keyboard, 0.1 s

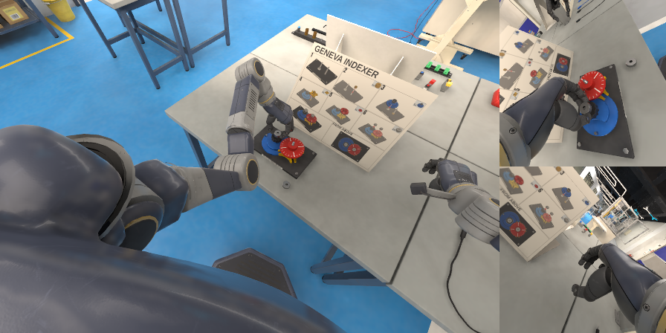R 517 525 259, 23 94 27, 39 -34 86, 43, tips 15 18 124, 24 76 125, 6 76 125, -10 40 66, -22 39 60. L 102 575 476, 0 100 0, -95 -1 31, 20, tips 14 -29 124, 24 -64 125, 6 -64 125, -10 -43 56, -22 -42 51. Camera 661, 0 87 50, 100 0 0

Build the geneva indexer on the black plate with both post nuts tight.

R> x1 L> e9 x15
